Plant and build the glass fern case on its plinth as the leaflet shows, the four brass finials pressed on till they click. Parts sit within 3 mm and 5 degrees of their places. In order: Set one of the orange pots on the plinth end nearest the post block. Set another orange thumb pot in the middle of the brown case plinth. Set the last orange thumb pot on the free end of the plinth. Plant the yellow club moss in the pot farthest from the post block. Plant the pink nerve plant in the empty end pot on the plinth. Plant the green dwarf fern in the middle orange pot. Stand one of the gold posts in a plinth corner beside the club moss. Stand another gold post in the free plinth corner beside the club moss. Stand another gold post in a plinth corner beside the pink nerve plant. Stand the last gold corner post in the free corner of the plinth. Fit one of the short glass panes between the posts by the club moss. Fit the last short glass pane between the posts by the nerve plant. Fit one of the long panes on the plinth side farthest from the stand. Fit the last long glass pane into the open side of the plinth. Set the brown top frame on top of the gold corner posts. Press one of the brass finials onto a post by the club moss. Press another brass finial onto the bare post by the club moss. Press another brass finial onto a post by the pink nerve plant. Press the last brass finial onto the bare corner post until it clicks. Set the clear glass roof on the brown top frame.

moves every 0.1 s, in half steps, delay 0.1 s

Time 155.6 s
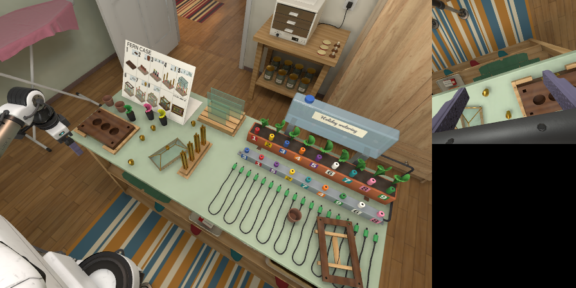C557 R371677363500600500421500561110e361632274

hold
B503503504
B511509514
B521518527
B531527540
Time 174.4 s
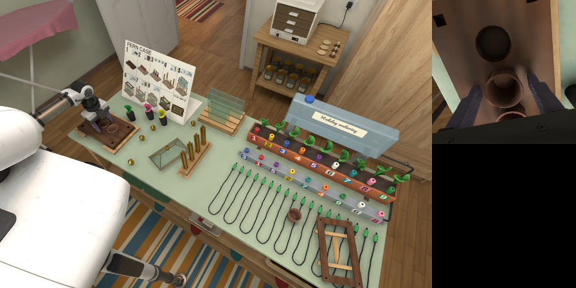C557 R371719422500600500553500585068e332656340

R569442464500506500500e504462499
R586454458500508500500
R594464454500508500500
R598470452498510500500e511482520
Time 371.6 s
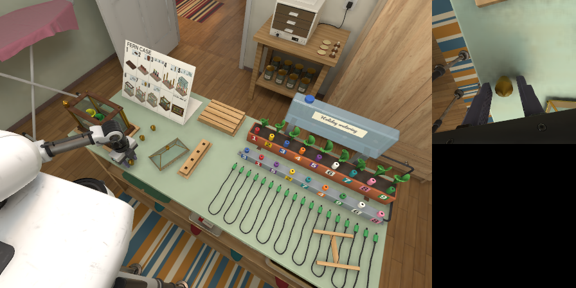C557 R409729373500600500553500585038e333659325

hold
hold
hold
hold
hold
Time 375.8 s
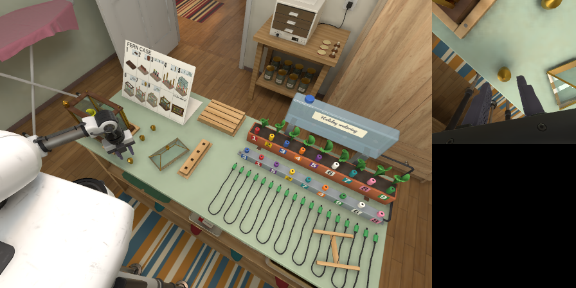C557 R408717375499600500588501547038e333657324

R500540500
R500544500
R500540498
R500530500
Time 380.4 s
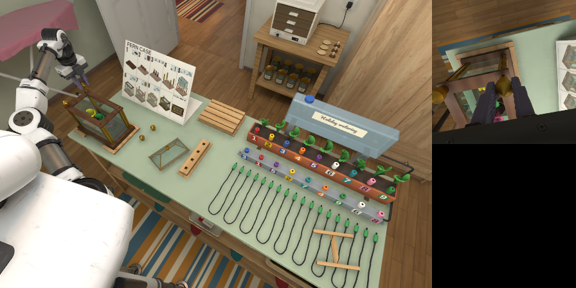C557 R355684448499600499552501585024e359644360

R500522500
R500514500
R500504500
hold
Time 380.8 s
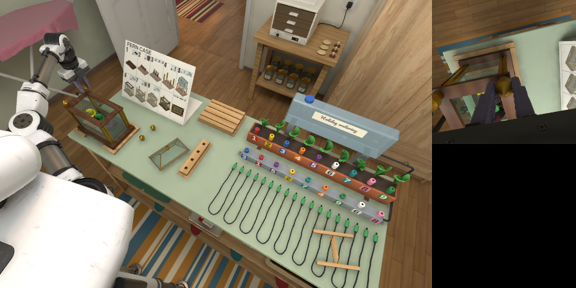C557 R355687448499600499552501585024e358645359

hold
R500510500
R500518500
R500528500
R500534500
R500534502
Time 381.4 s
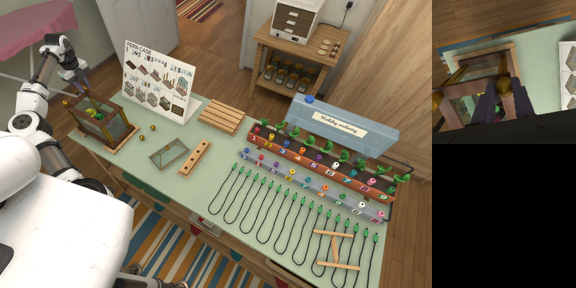C557 R355687448499600500552500585024e357646359

hold
hold
hold
R500522502
R500512502
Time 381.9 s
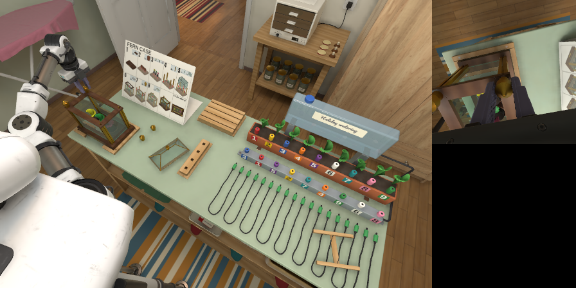C557 R355687448499600500552500585024e357646359

R500504502
R500496500
hold
hold
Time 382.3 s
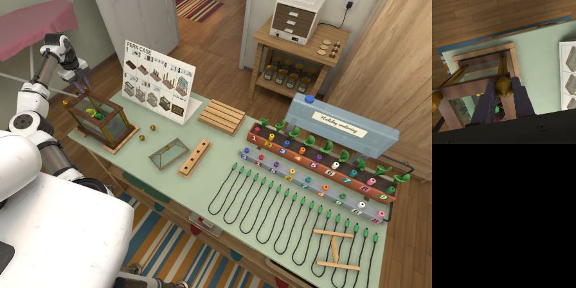C557 R355687448499600499552501585024e358646359

R500496500500500500514
Re502492498
hold
hold
hold
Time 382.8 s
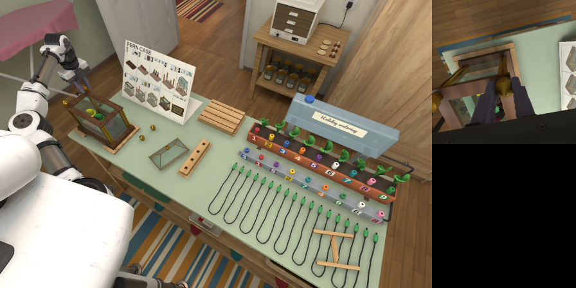C557 R355687448499600500552501585030e358645359

hold
R502496500
R506468497
R514438496
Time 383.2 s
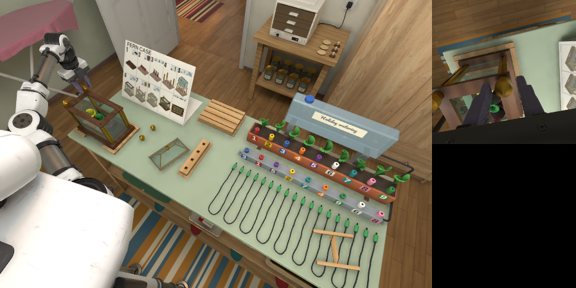C557 R356684448499600499552501585038e358644359

R537430488
R561440478e499464484
R582472470e489476480
R596502466e482494479
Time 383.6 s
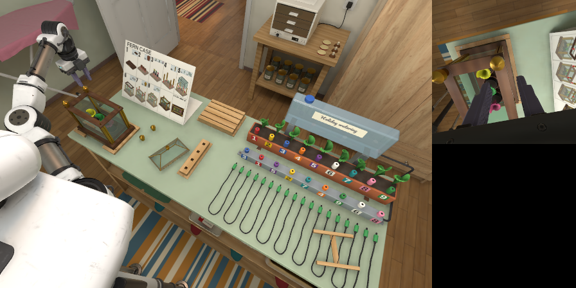C557 R365672445499600500552501585038e359637357

R602520465e483502482
R601524463e489504492
R601524463e493506497
R602526465e498508500
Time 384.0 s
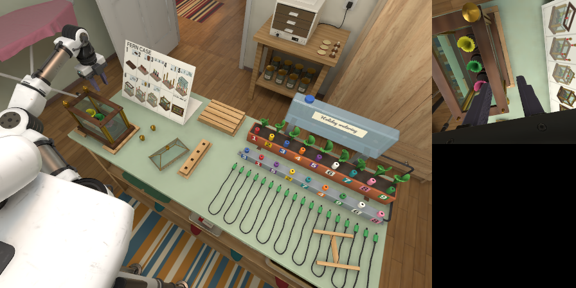C557 R389677436499600500552501585038e356638354

R600530466e506508509
R598534466e508510513
R586552470e506518513
R573572476e505528515
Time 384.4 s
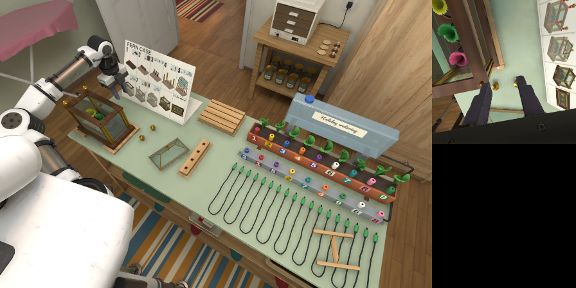C557 R407683430499600500552501585038e357640357

R562586480e503538516
R552592482e503542516
R548596482e505544515
R546594484e509544519
